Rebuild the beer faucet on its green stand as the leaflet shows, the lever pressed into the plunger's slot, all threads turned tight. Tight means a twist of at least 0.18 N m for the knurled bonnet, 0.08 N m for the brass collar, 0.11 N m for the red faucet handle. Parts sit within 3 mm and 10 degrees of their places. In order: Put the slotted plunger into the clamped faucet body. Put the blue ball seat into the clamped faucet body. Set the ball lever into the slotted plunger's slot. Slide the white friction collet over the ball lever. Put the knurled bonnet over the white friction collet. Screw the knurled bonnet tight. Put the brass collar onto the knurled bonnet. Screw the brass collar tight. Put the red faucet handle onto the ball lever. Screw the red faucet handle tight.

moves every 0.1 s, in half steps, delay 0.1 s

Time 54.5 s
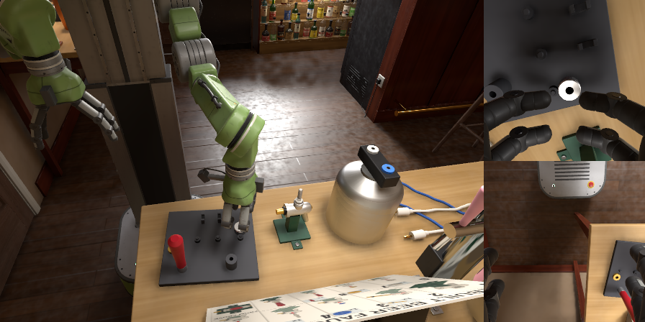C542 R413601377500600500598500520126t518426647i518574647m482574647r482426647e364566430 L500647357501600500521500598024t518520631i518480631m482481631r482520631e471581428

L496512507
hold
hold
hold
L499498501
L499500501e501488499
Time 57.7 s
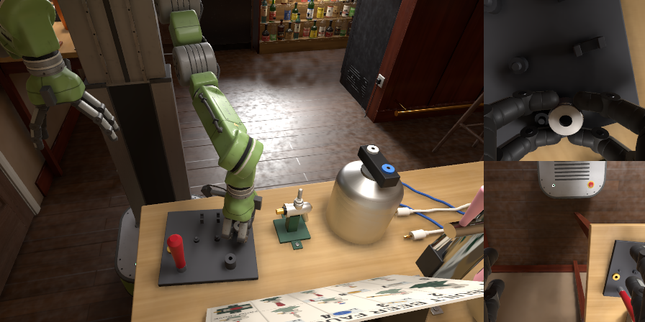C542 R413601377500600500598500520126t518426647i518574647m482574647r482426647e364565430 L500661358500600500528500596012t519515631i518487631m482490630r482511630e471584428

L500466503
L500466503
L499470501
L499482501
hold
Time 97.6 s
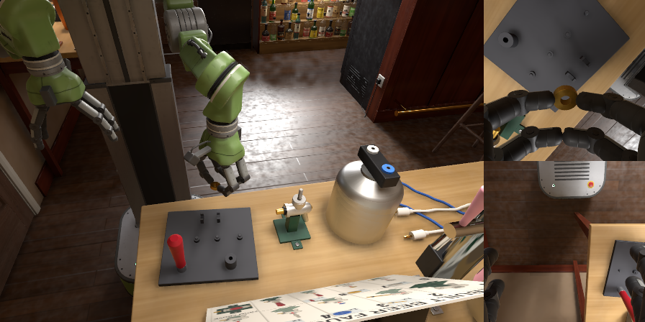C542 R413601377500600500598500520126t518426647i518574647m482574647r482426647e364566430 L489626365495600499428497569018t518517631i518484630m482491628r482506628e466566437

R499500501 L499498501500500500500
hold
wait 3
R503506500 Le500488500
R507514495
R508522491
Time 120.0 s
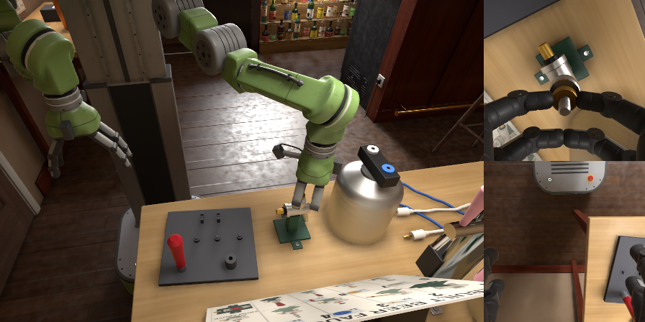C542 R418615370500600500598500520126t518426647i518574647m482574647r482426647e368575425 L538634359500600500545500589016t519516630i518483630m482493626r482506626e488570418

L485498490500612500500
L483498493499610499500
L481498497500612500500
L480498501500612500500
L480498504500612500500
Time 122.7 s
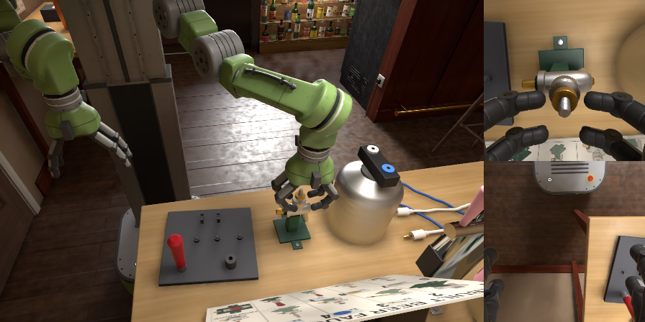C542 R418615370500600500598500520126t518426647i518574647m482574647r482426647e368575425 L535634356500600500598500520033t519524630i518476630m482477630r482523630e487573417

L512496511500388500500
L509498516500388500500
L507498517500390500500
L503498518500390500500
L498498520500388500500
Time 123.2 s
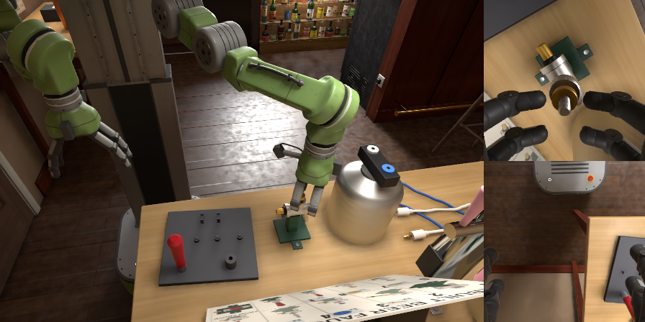C542 R418615370500600500598500520126t518426647i518574647m482574647r482426647e368575425 L538634359500600500530500595032t519524631i518476630m482477630r482523630e488568418

L494498519500388500500
L491498516500388500500e492494512
L488498516500390500500
L487498515500390500500
L485500511500388500500
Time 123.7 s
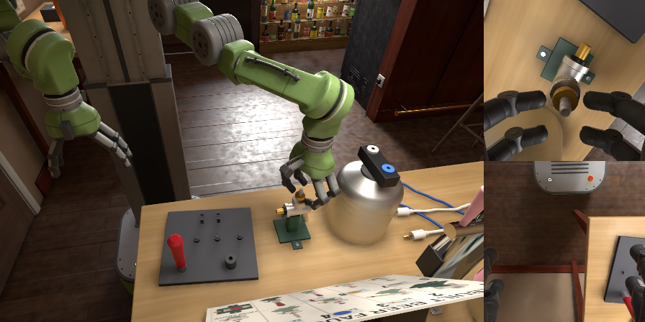C542 R418615370500600500598500520126t518426647i518574647m482574647r482426647e368575425 L537634364500600500432500573032t519524631i518476630m482477630r482523630e486566421

L481500507501388501500e491500508
L480498504500388500500
L482498500500388500500
L481498497499392501500
L486498495500412500500
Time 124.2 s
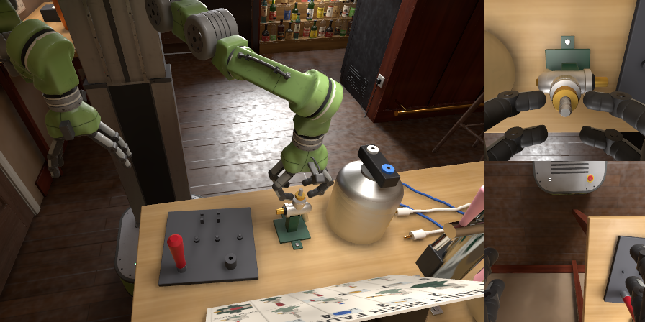C542 R418615370500600500598500520126t518426647i518574647m482574647r482426647e368575425 L533634365500600500403500475032t519524631i518476630m482477630r482523630e483563423

L490498496500438500500
L496498499500466500500
hold
hold
hold
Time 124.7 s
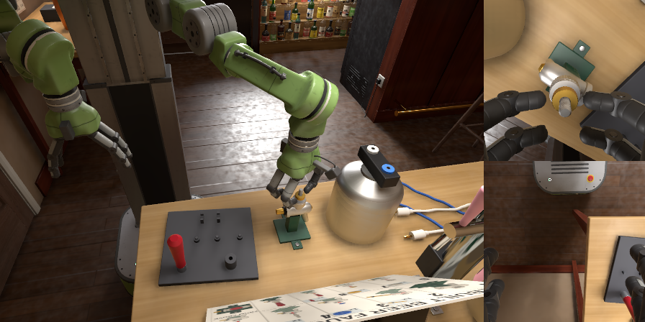C542 R418615370500600500598500520126t518426647i518574647m482574647r482426647e368575425 L531634364500600500427500432032t519524631i518476630m482477630r482523630e482561423

Lt500494500i500505500m500505500r500495500
Lt500488500i500511500m500511500r500489500
Lt500492500i500509500m500508500r500492500
Lt500500498i500503498m500503498r500497498
Lt499497495i500507494m500505495r500495495
Lt499493494i500513491m500510493r500490493
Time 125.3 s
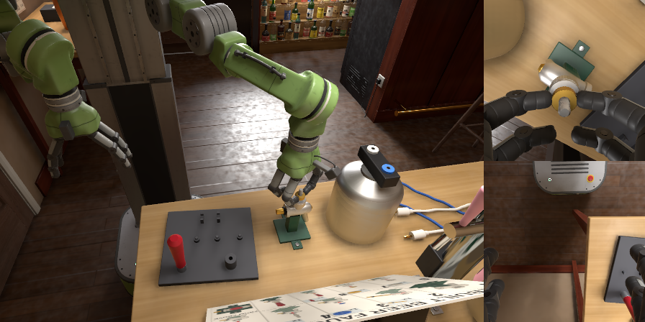C542 R418615370500600500598500520126t518426647i518574647m482574647r482426647e368575425 L531634364500600500427500432019t519517631i518482631m482485630r482515630e482561423

Lt500493496i500510494m500508495r500493495
L499496501500506500500t500494499i500507498m500503500r500497500
L500496503500524500500t500495499i500505499m500497503r500503503
L503496505499546499500m500497503
L509498508499576499500i500507498r500502502
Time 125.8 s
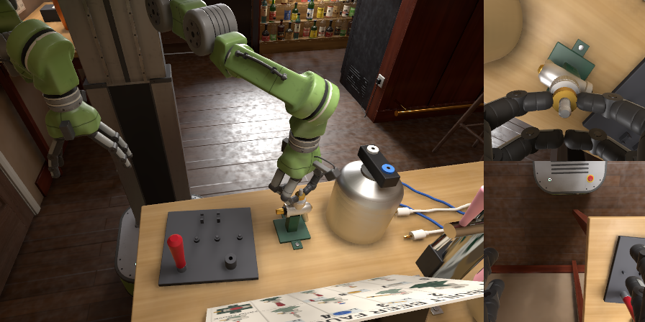C542 R418615370500600500598500520126t518426647i518574647m482574647r482426647e368575425 L531634364500600500421500438018t518517630i518483630m482492626r482508626e483561423

L515500508500600500500i500508496m500501500r500499500
L516498503500610500500t501494497i500510495m500502499r500497499
L516498500500612500500t501493496i500511494m500504498r500496498
L515500498500612500500t500492496i500512494m500505498r500495498
L514498494499612499500t500491495i499514493m500505497r500495497
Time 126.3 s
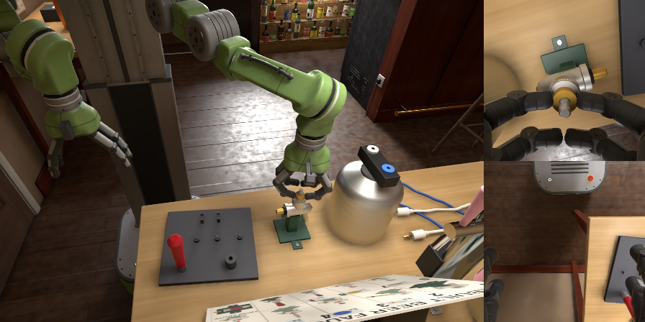C542 R418615370500600500598500520126t518426647i518574647m482574647r482426647e368575425 L535634365500600500403500523018t519517630i518483630m482492626r482508626e484564422

L511498491499612499500t500490494i500515492m500505497r500495497
L508498488500612500500
L506498487500612500500t500487495i499518492m500508497r500493497
L503498484499612499500
L498496485499612499500
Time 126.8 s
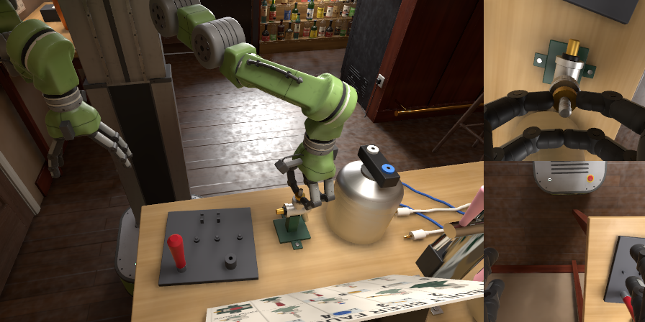C542 R418615370500600500598500520126t518426647i518574647m482574647r482426647e368575425 L538634362499600500473500596016t519516630i518484630m482494626r482506626e487568419

L495498485500612500500
L492500485500612500500
L488500487500610500500
L485500490499610499500t499489494i500517491m500505497r500494497
L483500493499612499500i500516492
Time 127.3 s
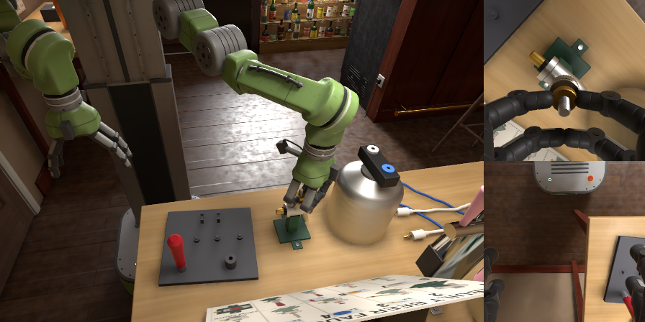C542 R418615370500600500598500520126t518426647i518574647m482574647r482426647e368575425 L537634357500600500571500570016t519516631i518483631m482494627r482507627e488571417

L481500497500612500500t499490494m500504497r500495497
L480500498500612500500i500515492
L480500501500612500500
L482500505500612500500
L482498511500612500500t501491495i499514493m500503498r500496498
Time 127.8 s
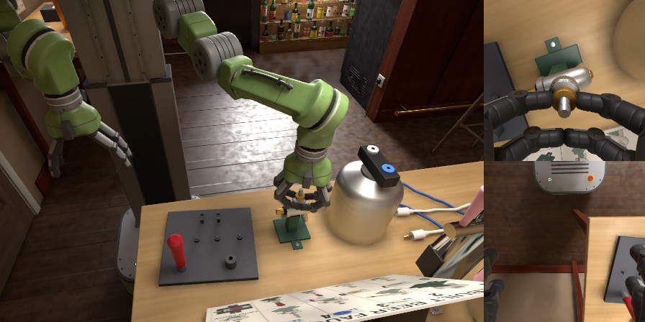C542 R418615370500600500598500520126t518426647i518574647m482574647r482426647e368575425 L533634356500600500596500472016t518516631i518483631m482494627r482507627e486575417

L485498514500608500500t501490494i499516491m500505497r500495497
L491500516500588500500t501489494i499517491m500506497r500494497
L495500512500564500500t500490495i499515492m500504498r500496498
L496500507500534500500t499491495i499514493m500503498r500497498
Lt499490495i499515493m500504498r500496498
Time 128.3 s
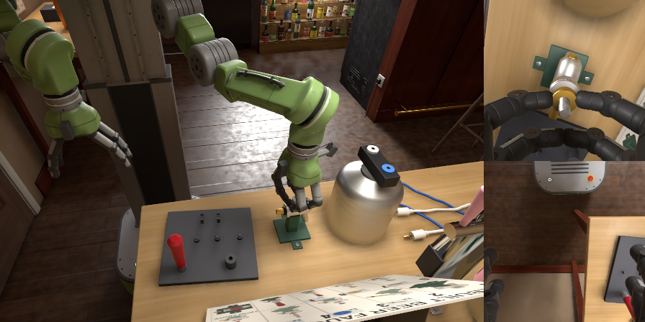C542 R418615370500600500598500520126t518426647i518574647m482574647r482426647e368575425 L530634359500600500540500408016t519516631i518483631m482494627r482506627e483579420

Lt500489494i499515492m500505497r500495497
L494498500500500500500i499516492r500494497
Li499516492
Lt500492496i499512495m500504498r500496498
Lt500497498i500504498m500502499r500499499
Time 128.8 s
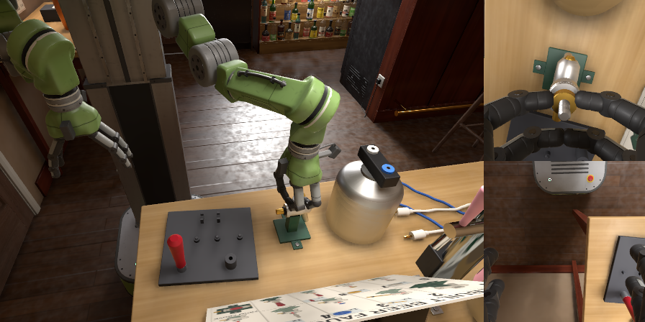C542 R418615370500600500598500520126t518426647i518574647m482574647r482426647e368575425 L530634359500600500535500406016t519516631i518484631m482494627r482506627e484579420

Lt500501500i500499500m500499500r500501500
Lt500501500r500502500
L494498500t500502500i500499500m500498500r500502500
L496488502t500502500i500498500m500497500r500503500
L496476502500498500500t499505500i500495500m500492501r500508501
L490462496499486499500t499508500i500492499m500487502r500513502
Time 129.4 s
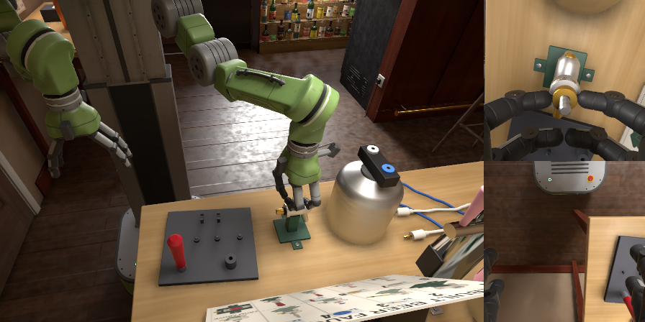C542 R418615370500600500598500520126t518426647i518574647m482574647r482426647e368575425 L530632359500600500535500406022t519519631i518481631m482491627r482509627e483579420

L478456491500470500500t499505499i500495499m500488502r500512502
L455468481500442500500t500501499i500499500m500491502r500508502
L433488473500414500500
L423498469500402500500r500502501
L422500468500398503500m500499501
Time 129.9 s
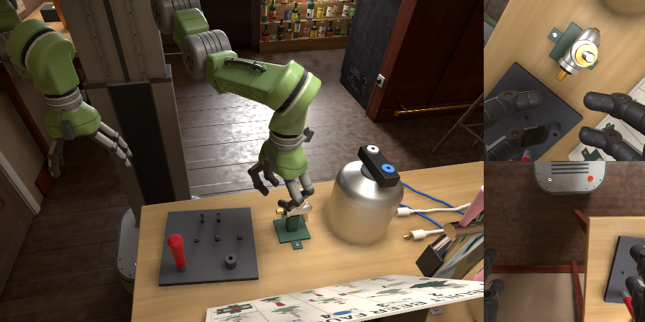C542 R418615370500600500598500520126t518426647i518574647m482574647r482426647e368575425 L519625354500600500577499437032t518524631i518476631m482477630r482522630e480574420

L422500468500396503500
L422502468500396500500
L422502468500398500500
L420502469499398501500
L422502471499396501500
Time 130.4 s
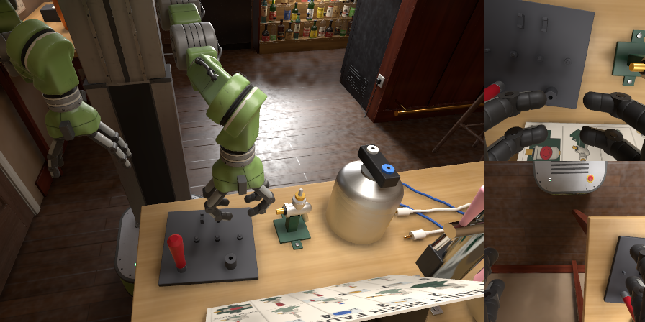C542 R418615370500600500598500520126t518426647i518574647m482574647r482426647e368575425 L497626345501600500596499528031t518524631i518476631m482477631r482523630e473569418

L420502469499396501500
L420502469499398501500
L425502471499404501500
L430502473499426501500
L438502477499452501500
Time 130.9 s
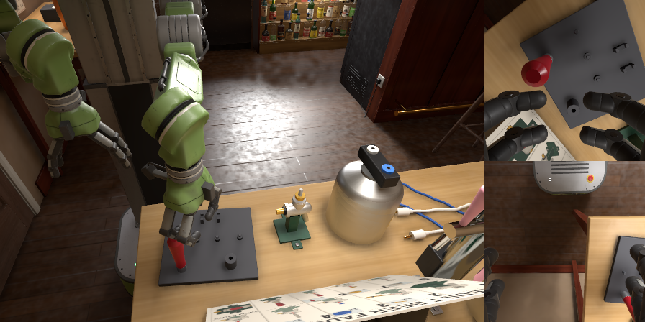C542 R418615370500600500598500520126t518426647i518574647m482574647r482426647e368575425 L476627336501600500535500594031t518524631i518476631m482477631r482523630e467563413

L454502483499476501500
L471500490
L486500495
L496500502
hold
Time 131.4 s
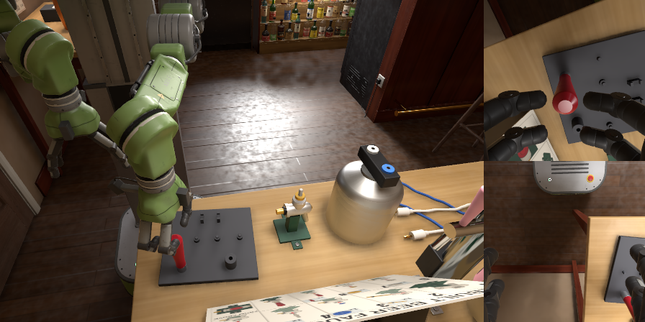C542 R418615370500600500598500520126t518426647i518574647m482574647r482426647e368575425 L467628332500600500520500598031t518524631i518476631m482477631r482523630e464561410

hold
hold
hold
L501508501e501494496
L501518501500498500500
L501526501
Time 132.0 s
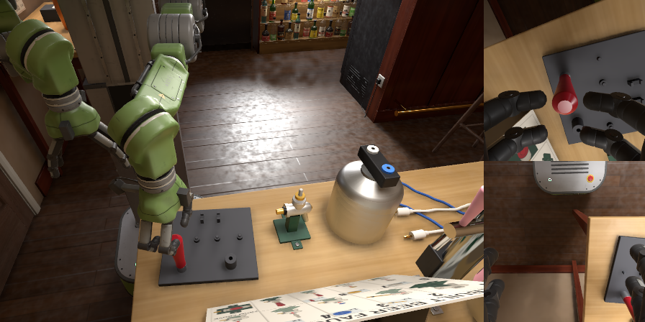C542 R418615370500600500598500520126t518426647i518574647m482574647r482426647e368575425 L467629332500600500520500598031t518524631i518476631m482477631r482523630e464561410

L501532501
L501530501500500500500
L500528503
L500524503
L499518501
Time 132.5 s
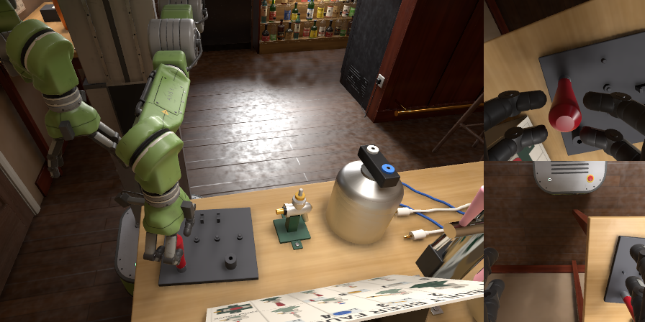C542 R418615370500600500598500520126t518426647i518574647m482574647r482426647e368575425 L467637332500600500519500598031t518524631i518476631m482477631r482523630e465564409

L499508501
hold
L500500503
hold
hold
hold
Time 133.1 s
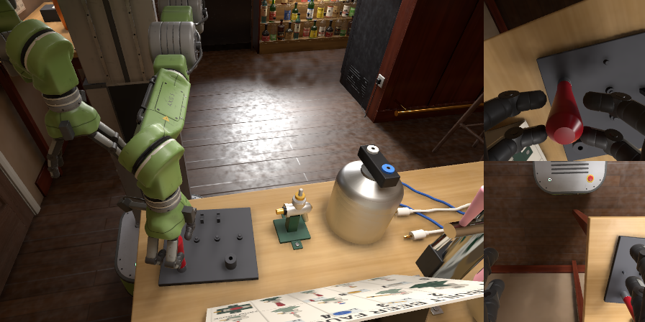C542 R418615370500600500598500520126t518426647i518574647m482574647r482426647e368575425 L467640332500600500519500598031t518524631i518476631m482477631r482523630e465565409

Lt500495500i500505500m500505500r500496501
hold
Li500505500m500505500r500495500
Lt500497500i500505500m500505500r500495500
Li500505500m500505500r500495500
Lt500498500i500505500m500505500r500495500
